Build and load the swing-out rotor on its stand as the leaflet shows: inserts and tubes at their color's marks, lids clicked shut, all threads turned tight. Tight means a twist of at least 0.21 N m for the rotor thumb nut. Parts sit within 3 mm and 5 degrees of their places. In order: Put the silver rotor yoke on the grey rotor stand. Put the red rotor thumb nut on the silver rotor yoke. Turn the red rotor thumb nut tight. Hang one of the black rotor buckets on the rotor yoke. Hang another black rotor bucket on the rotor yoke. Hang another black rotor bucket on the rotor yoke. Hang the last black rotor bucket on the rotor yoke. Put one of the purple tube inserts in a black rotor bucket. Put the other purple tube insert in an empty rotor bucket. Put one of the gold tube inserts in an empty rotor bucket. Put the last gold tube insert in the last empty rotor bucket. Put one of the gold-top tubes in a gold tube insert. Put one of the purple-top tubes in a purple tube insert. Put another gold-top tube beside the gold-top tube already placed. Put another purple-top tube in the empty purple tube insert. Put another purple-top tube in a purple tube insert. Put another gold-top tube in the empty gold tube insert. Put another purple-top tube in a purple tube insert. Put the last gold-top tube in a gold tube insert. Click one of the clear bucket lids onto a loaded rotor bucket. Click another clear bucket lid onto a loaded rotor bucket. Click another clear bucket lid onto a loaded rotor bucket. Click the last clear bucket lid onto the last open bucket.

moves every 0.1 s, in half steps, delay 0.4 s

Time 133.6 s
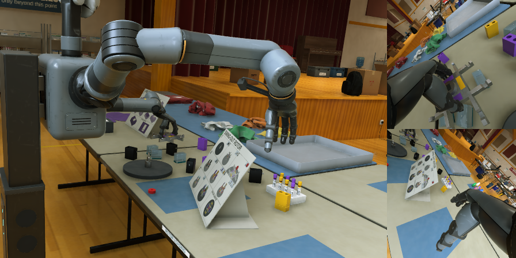C513 R560558486500600500544500590096t517487622i529606623m506607625r482607621e467503451 L476621731500600500428500430070t517496624i528409625m506409625r486457556e382573668

hold
hold
hold
hold
L491494489
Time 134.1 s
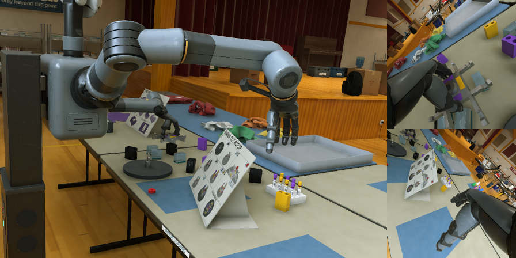C513 R561558485500600500544500590096t517487622i529606623m506607625r482607621e467503451 L478621731499600500428500430070t517496624i528409625m506409625r486457556e383573668

L481494476
L469494456
L456492438
L447492427
L444494422
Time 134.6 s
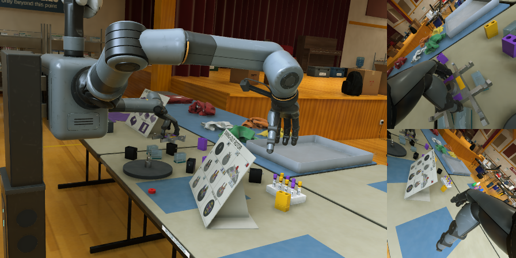C513 R562558486500600500544500590096t517487622i529606623m506607625r482607621e467503451 L477621729499600500428500430070t517496624i528409625m506409625r486457556e380574668

L449496430
L460500445
L474502464
L485504479
L494502490
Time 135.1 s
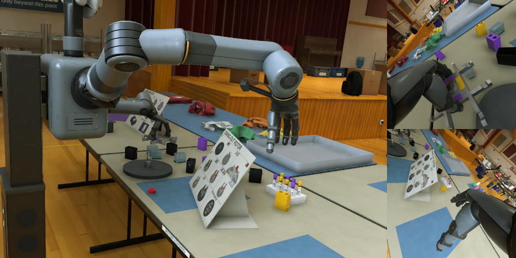C513 R562558486500600500544500590096t517487622i529606623m506607625r482607621e467503451 L466621714500600501428501430070t517496624i528409625m506409625r486457556e363575664

hold
hold
hold
L499496491500508500500
L499494482499520498500
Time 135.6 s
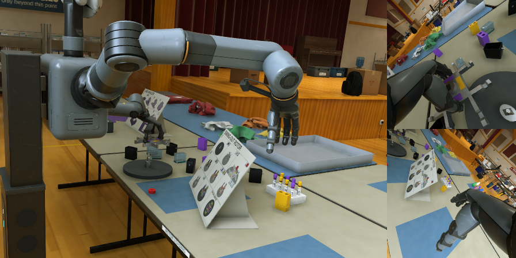C513 R562558486500600500544500590096t517487622i529606623m506607625r482607621e467503451 L459622705500600501428500430070t517496624i528409625m506409625r486457556e355575660

L497492472499538498500
L495490464500556500500t505457492
L496490458500572500500
L496488458498582501500
L497488460498584501500
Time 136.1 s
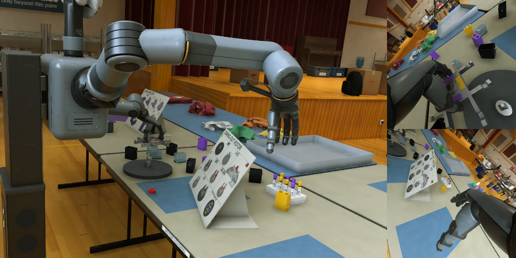C513 R562558486500600500544500590096t517487622i529606623m506607625r482607621e467503451 L459622702500600500421500439070t517496624i528409625m506409625r486457556e354574660

L498488462499586498500
L497492460499586498500
L499492459500586500500
L498498457498584501500
L499502459498578501500
